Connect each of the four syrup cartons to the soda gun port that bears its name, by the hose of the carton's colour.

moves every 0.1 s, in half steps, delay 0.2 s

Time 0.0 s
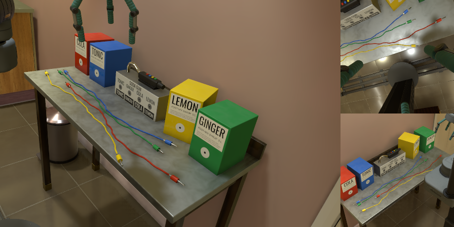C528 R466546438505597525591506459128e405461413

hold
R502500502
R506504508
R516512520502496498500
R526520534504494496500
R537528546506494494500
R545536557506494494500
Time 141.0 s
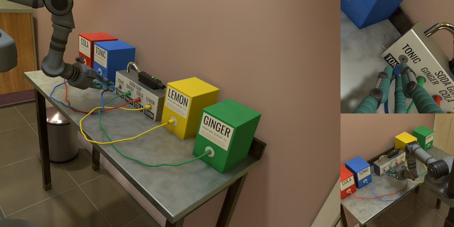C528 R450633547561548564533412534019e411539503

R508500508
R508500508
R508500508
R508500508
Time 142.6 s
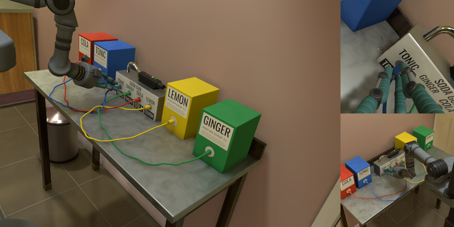C528 R454633551560548564532412535019e412540505

R534490530
R538490534506500490500
R540490536
R506506506500500500500
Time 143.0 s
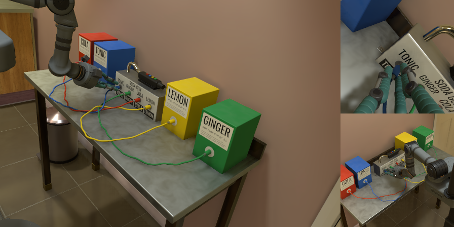C528 R454633551560548564533412535019e412540505

hold
hold
hold
hold
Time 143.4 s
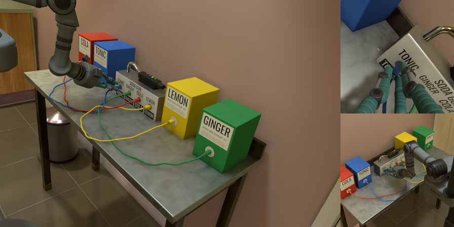C528 R454633551560548564533412535019e412539505

hold
R502506502
R500504500
R498504498
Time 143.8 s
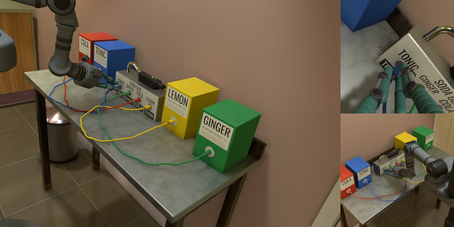C528 R454633551560548564533412535019e412539505

R496504496
hold
hold
R500500500500500500500
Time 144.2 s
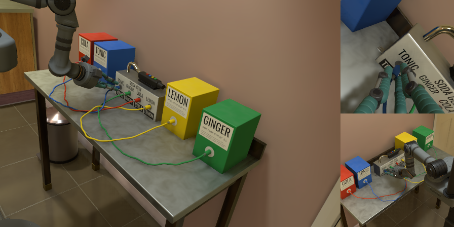C528 R454633551560547564532412534019e412539505

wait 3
R500500500500500500510
R500500500500500500509
hold
hold
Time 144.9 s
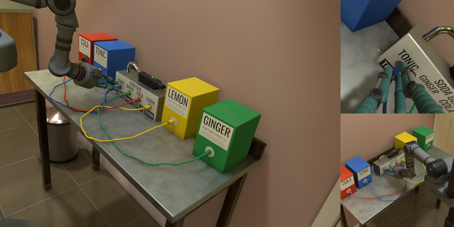C528 R454633551560547564532412534024e412540504

hold
R496500498500502500500
R492502494498506502500
R490502494496508504500
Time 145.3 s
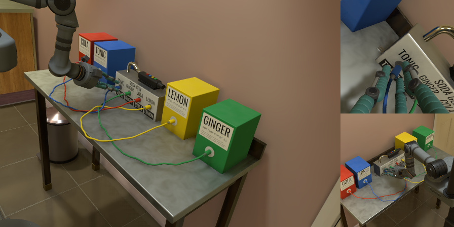C528 R454633551561547564532412534028e412540505

R492502496496508502500
R496502498498506502500
hold
R500500498500502500500
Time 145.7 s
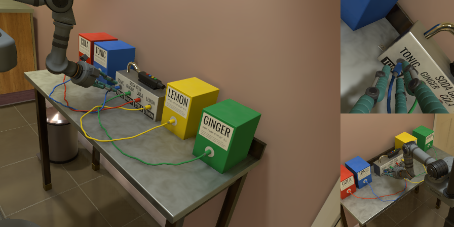C528 R453634550563550560536413535028e409538507

R500500498500502500481
R500500500500500500500
hold
hold
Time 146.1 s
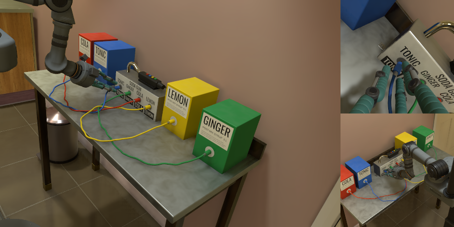C528 R452634550563550559537413534027e408538507

hold
hold
hold
hold
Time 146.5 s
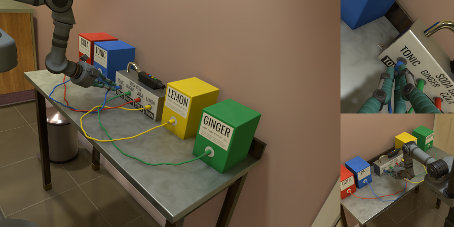C528 R453634550563550559537414534012e409538507

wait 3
R502496506
R506496508502500498500
R510496512502498496500
R512494514504498496500
R516494518
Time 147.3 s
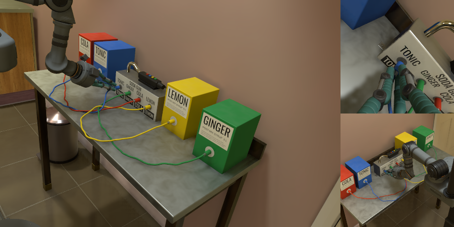C528 R453634550563550559537414534012e408538508

R520492522504498494500
R522492524
R526490526
R528490530506498494500
